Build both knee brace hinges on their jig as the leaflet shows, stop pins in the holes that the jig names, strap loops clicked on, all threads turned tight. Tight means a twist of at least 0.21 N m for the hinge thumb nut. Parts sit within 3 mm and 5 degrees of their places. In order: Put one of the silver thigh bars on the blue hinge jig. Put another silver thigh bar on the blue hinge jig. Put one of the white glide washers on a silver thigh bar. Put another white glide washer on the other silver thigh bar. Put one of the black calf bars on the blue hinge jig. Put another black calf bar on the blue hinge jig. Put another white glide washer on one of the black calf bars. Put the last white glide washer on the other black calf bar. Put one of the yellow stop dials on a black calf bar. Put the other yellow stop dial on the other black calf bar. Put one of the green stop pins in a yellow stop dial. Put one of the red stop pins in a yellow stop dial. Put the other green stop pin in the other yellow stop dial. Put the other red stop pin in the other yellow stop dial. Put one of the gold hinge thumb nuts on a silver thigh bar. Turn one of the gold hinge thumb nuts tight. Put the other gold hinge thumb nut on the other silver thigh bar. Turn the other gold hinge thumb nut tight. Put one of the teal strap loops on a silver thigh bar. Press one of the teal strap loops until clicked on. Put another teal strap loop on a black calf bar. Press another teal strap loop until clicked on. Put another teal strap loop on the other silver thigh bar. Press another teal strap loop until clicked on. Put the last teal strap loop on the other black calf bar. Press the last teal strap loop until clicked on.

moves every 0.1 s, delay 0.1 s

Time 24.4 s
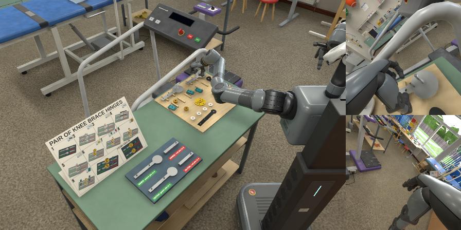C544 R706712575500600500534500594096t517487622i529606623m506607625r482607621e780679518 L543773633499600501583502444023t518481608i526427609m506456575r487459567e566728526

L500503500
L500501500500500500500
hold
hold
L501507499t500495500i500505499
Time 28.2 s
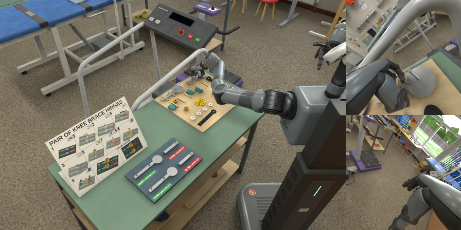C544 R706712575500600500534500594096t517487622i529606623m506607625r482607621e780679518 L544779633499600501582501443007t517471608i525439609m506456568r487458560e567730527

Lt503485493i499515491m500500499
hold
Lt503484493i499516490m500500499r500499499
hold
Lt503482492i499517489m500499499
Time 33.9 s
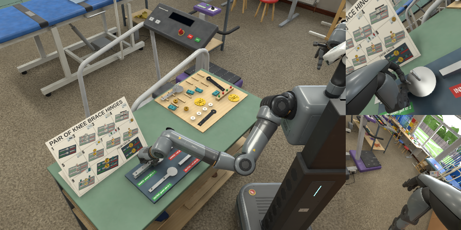C544 R706712575500600500534500594096t517487622i529606623m506607625r482607621e780679518 L472774451505600500582496444007t517471608i525439609m506456564r486458557e575741422

hold
hold
L500500500
L500501499
L501502499
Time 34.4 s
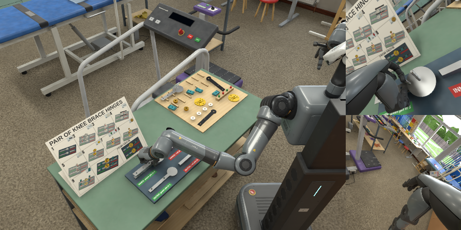C544 R706712575500600500534500594096t517487622i529606623m506607625r482607621e780679518 L472774451505600500583496444007t517471608i525439609m506456564r486458557e575741422

L501504500
L500505500500499500500
L500505500500500500500
L500504500500502500500
L500504500
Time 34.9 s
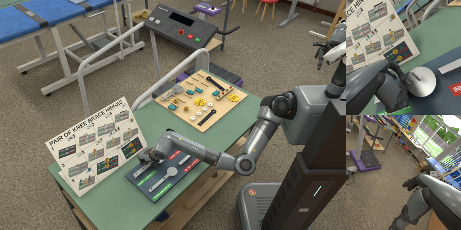C544 R706712575500600500534500594096t517487622i529606623m506607625r482607621e780679518 L472776450505600500583496444007t517471608i525439609m506456564r486458557e576742423

L500503500500500500500
L501502500500499500500
hold
L500500500
hold
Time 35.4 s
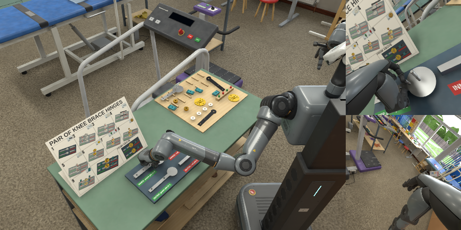C544 R706712575500600500534500594096t517487622i529606623m506607625r482607621e780679518 L472778451505600500582496443007t517471608i525439609m506456564r486458557e576742423

Lt505480490i499519487m500499499
Lt502491496i499509495
Lt500501500i500499500m500501500
L501498500m500501501
Lt500502500i500498500
L500498499t500504500i500496500m500500501r500500501
L500498500t500508501i501491500m500501505r500501505
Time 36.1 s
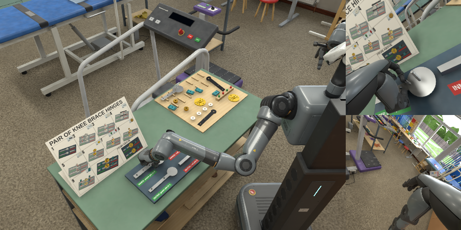C544 R706712575500600500534500594096t517487622i529606623m506607625r482607621e780679519 L473777450505600500582496443009t517472608i525438609m506456564r486458557e576742423

L500491500t500509501i501490500m500501507r500501505
L500482500t500505500m500501507r500501505
L501471505t500502499m500499505r500501505
L503463513m500499503r500501504
L505468529m500499502
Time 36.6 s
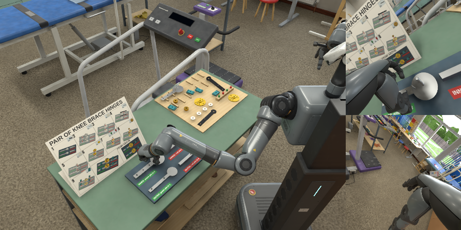C544 R706712575500600500534500594096t517487622i529606623m506607625r482607621e780679519 L473767452505600500582496443022t517480608i526427609m506457573r487460565e575740422

L508479547r500500501
L511490557r500500501
L512497560500500501500
L512500560
L512500560501500501500
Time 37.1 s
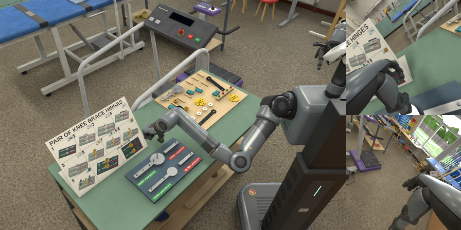C544 R706712575500600500534500594096t517487622i529606623m506607625r482607621e780679519 L479759479504600500582496444022t517481608i526427609m506456574r487460567e571740425

L512500560
L512500560
L512500560500500501500
L512501560
L512501560501500501500
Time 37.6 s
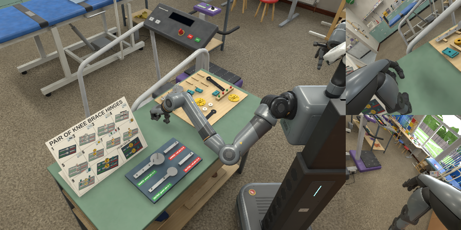C544 R706712575500600500534500594096t517487622i529606623m506607625r482607621e780679518 L486759513503600500583498444022t517481608i526427609m506456574r487460567e564743437

L512500560501501501500
L512500560e482496531
L512500559500500501500
L512500559501500502500
L512500560
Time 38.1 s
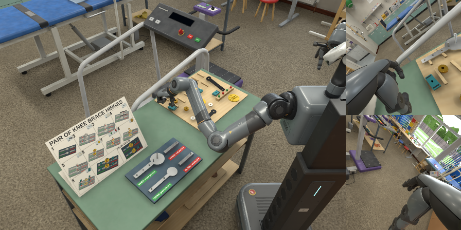C544 R706712575500600500534500594096t517487622i529606623m506607625r482607621e780679518 L493759546501600500582499443022t517481608i526427609m506456574r487460567e554742455

L512500560
L512501559500500501500
L512504559
L512510558501500501500
L510519549
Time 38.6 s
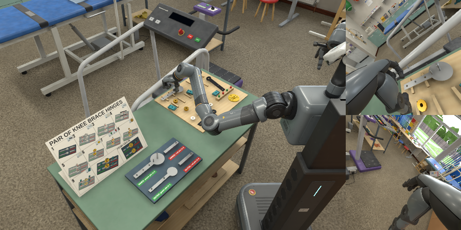C544 R706712575500600500534500594096t517487622i529606623m506607625r482607621e780679518 L499760579500600500583500444022t517481608i526427609m506456574r487460567e549739479

L508528536e507503527
L505530521
L502527508
L502518502
L501507500
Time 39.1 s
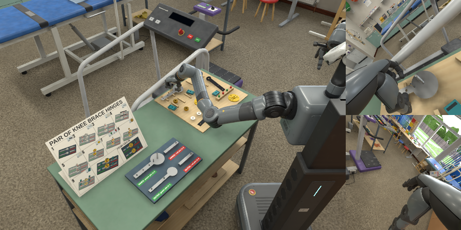C544 R706712575500600500534500594096t517487622i529606623m506607625r482607621e780679518 L502774593499600501583501444022t517481608i526427609m506456574r487460567e552740493

hold
hold
L500508499t500499500i500502500
L499514499t500497500i500501500
L499514499t501494499i500506498m500500499r500500499
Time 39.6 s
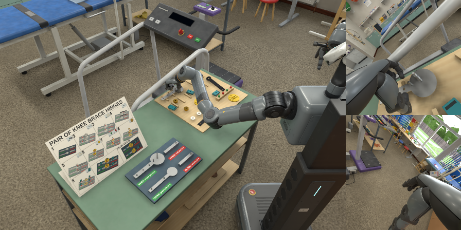C544 R706712575500600500534500594096t517487622i529606623m506607625r482607621e780679519 L503777593499600501583501444022t517480608i526428609m506456574r487460567e553741493

L500509500t500498500i500503500m500500501r500500501
Lt500499499i500503499m500500501r500499500
Lt501491497i499509496m500500498r500500498
Lt500498500i500501500m500501500r500501500
Lt500495499i499505499m500500499r500500499
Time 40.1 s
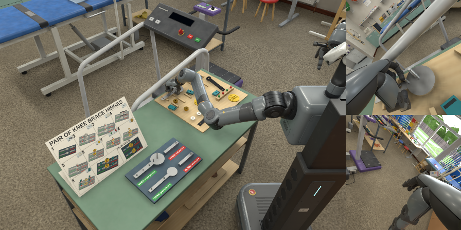C544 R706712575500600500534500594096t517487622i529606623m506607625r482607621e780679519 L502780593499600501583501444010t518472606i526436606m506456574r487460566e554743493

Lt499502501i500497502m500500501r500500501
Lt500498501
Lt500498501
Lt500497501i500499501
Lt500501500
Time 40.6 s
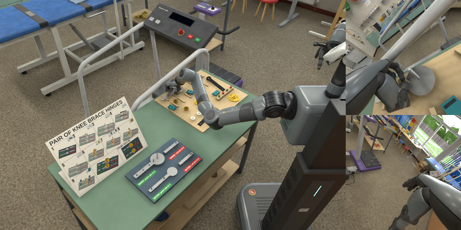C544 R706712575500600500534500594096t517487622i529606623m506607625r482607621e780679519 L502780593499600501583501444009t517471608i526434608m506456575r487460566e554743493

Lt500498499i500504499m500500499r500500499
Lm500500498r500500498
Lt501496498i500504498m500500497r500500497
Lt500498499i500502499
hold
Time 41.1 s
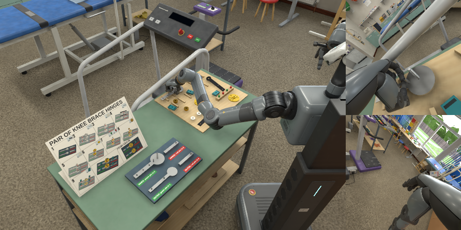C544 R706712575500600500534500594096t517487622i529606623m506607625r482607621e780679519 L502780593499600501583501444006t517469607i526436608m506456572r487460564e554743493

Lt501498499i500503499
Lt501497499i500504499m500500499
Lt501496499i500505499r500499499
Lt501495498i500505498m500500499
Lt501494498i500506497m500500499
Lt501493498i500507497r500500499
Lt501492498m500500499
Lt501491497i500508496r500500499
hold
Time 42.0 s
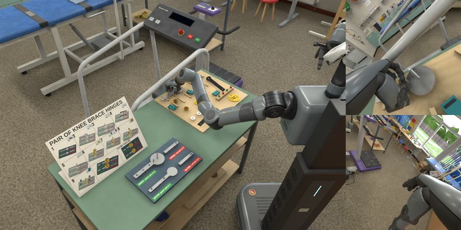C544 R706712575500600500534500594096t517487622i529606623m506607625r482607621e780679519 L502780593499600501583501444006t517469607i525437609m506456570r487459562e554743493

Lt501490496i499510495m500500499r500500499
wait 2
L500500500t501489495i499511494m500500499r500500499
hold
Lt502487495i499512494m500500499
L500499500
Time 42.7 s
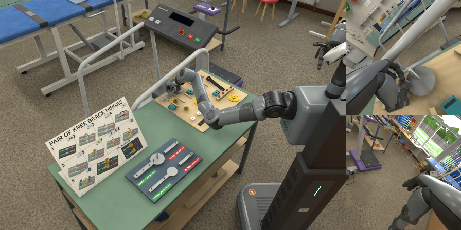C544 R706712575500600500534500594096t517487622i529606623m506607625r482607621e780679519 L502780593499600501583501444006t517469607i525437609m506456568r487459560e554743493

Lt502486494i499514493m500500499r500499499
hold
Lt503485493i499515492m500500499
Lt503484492i499516491r500500499
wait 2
Lt503482491i499517489m500499499
L500499500
Li498518489m500500498r500499499
L500498500t503481490i498519488
hold
Lt504480489m500499499r500500499
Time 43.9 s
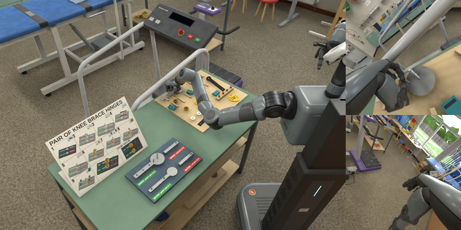C544 R706712575500600500534500594096t517487622i529606623m506607625r482607621e780679519 L502779593499600501583501444006t517469608i525437609m506456565r486457558e554742493

hold
hold
R500499500 L500498500
R500494500e500495500 L500494500e499494498
R500488500e500488500 L500488500e499487498
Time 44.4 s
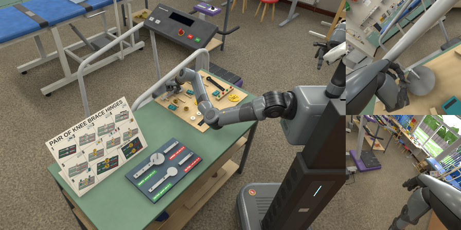C544 R706712575500600500534500594096t517487622i529606623m506607625r482607621e780679519 L502779593499600501583501444006t517469608i525437609m506455564r486457557e554742493

R501483499e500483500 L500482499e500483498
R501479499e500481500 L501478499e500481499
R501476499e500479500 L501475500e499480499
R500478500e499480500 L500477500e499480499
R500482500e500482501 L500481500e500482499
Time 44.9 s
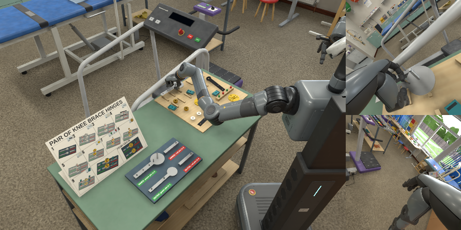C544 R706701575500600500534500594096t517487622i529606623m506607625r482607621e780670518 L503769593499600501583501444006t517469608i525437609m506455564r486457557e553733492

R500483500e500482501 L500483500e501483499
R500482500e500482500 L500482500t503479489i498520487e501482499
R500482500e500482500 L500482500e501482499
R500481500e500481500 L500481499e500482499
R500482500e500482500 L500481500e500482499
